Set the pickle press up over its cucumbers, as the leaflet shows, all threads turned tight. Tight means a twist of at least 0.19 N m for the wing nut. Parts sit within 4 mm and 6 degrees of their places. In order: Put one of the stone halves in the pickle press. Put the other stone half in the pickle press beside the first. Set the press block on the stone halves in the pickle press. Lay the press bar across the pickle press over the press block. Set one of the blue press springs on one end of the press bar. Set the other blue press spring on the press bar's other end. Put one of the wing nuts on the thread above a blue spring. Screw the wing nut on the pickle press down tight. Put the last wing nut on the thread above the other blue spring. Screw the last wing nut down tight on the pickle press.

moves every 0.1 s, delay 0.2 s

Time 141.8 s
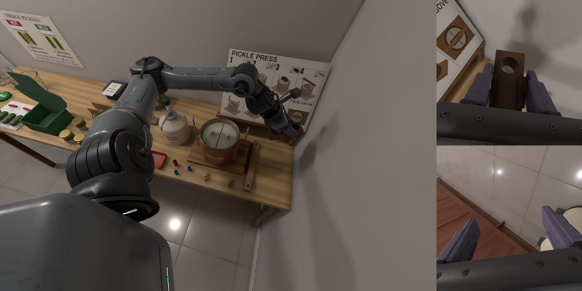C556 R467741182436577492576564512094e507644129 L571631358571570504505501400048e451587369 E575557

L468454508499518500500e470420484
L464458512500511499500
L460463515
L455474517
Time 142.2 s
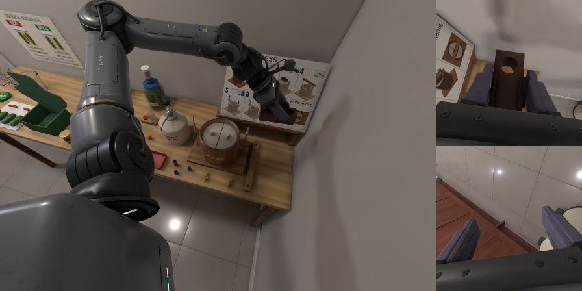C556 R467741182436577492576564512094e507644129 L558611360569571483476500403048e438552367 E575557

L452485518
L451500517
L452515516
L458528513
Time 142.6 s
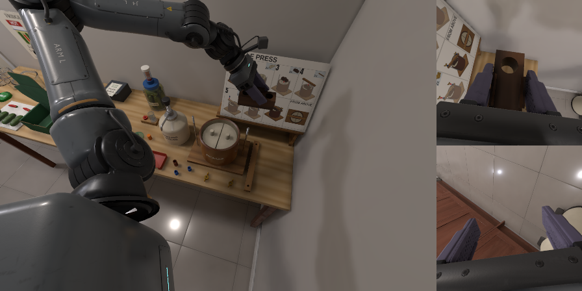C556 R467741182436577492576564512094e507644129 L538602367569570482474501403048e421535354 E575557

L464537510
L470544508
L474548507500500501500
L479550505
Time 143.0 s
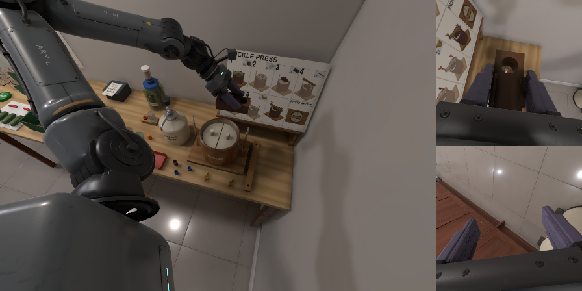C556 R467741182436577492576564512094e507644129 L520615372569570482474500403048e412532347 E575557

L484551503
L488550502
L492546501e509522515
L495536501
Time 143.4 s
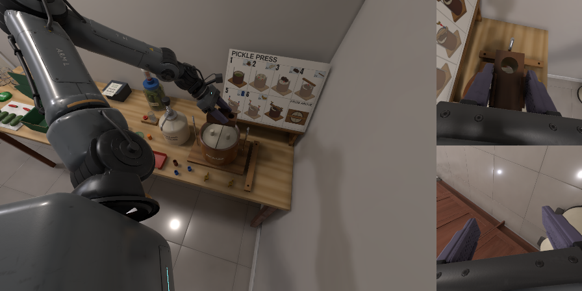C556 R467741182437577492576564512094e507644129 L511638374569570482474500403048e414538351 E575557

L498524500
L499512501
L500504501
hold
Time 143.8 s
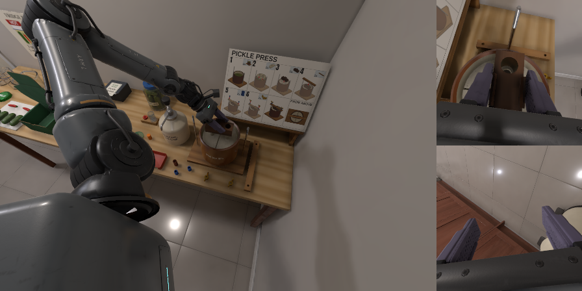C556 R467741182437577492576564512094e507644129 L509652374569570482474500403048e417545356 E575557

hold
hold
L500501499500501500500
L501504498500502500500
L501505499500502500500
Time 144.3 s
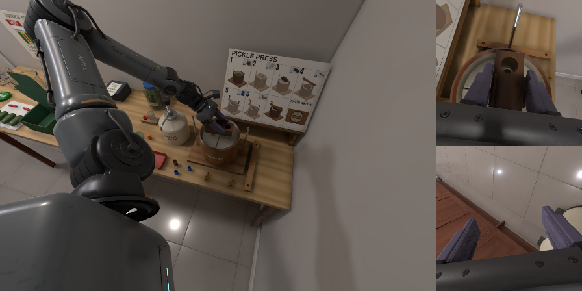C556 R467741182436577492576564512094e507644129 L509652374568571482474500403048e418546357 E575557

L500505500
L499505500
L500506500
L500505500
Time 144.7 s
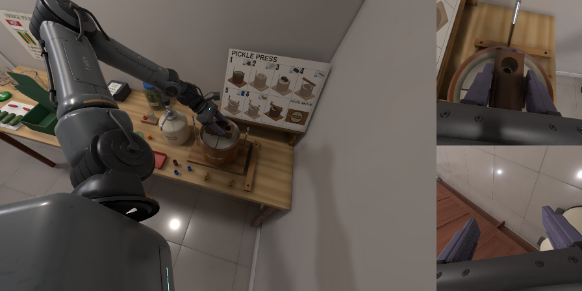C556 R467741182437577492576564512094e507644129 L509655374568571480472500404048e419547358 E575557

L500505500
L500505500
L500506500
L500506500
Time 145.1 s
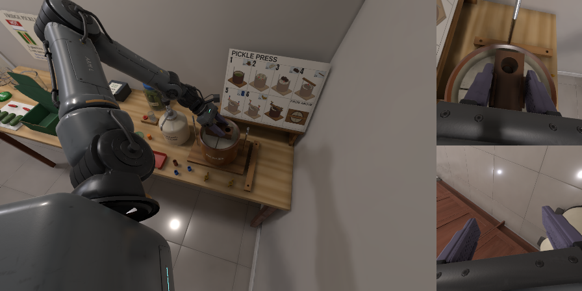C556 R467741182436577492576564512094e507644129 L510657374568571480472500404048e420549359 E575557

L500505500
L500505500
L500505500
L500505500
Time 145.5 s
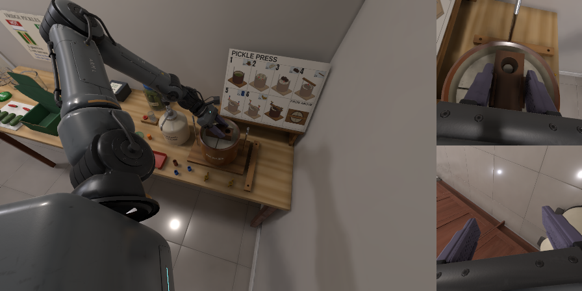C556 R467741182437577492576564512094e507644129 L510660374568571480472500404048e421550360 E575557

L500505500
hold
hold
hold
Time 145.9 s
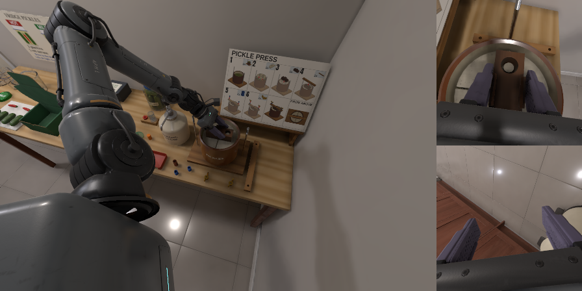C556 R467741182437577492576564512094e507644129 L510662374568570480472500404048e422551361 E575557

L499502500500500500511
hold
hold
L500501499
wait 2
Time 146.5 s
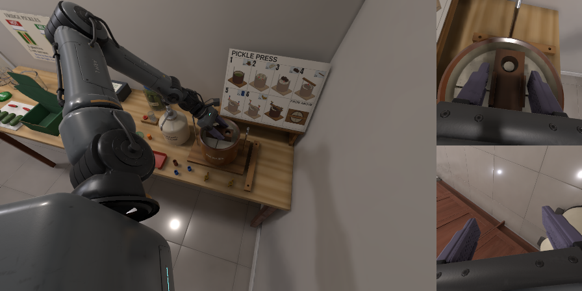C556 R467741182436577492576564512094e507644129 L509662374568571480472500404058e422552361 E575557

L499494501
L498485501
L497480501
L496480501
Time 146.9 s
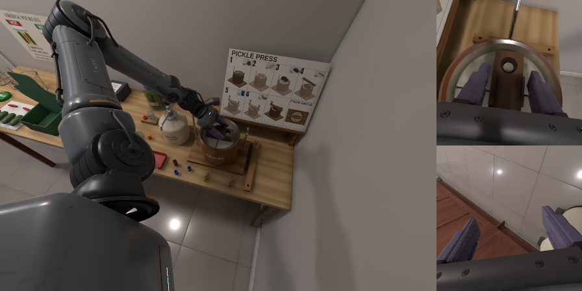C556 R467741182437577492576564512094e507644129 L509660374568570480472500404058e421551360 E575557

L497486501
L499494500
hold
hold
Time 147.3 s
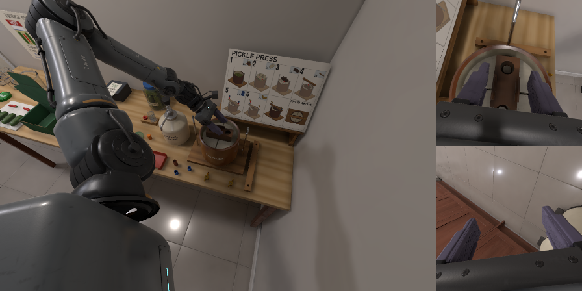C556 R467741182436577492576564512094e507644129 L508653374568571480472500404058e418546357 E575557

hold
R500499500
R500498500
R500495500e500495501 Le500501502
R500492500e500491501 Le501499503
R500491500e500489501 L500501501e504497505
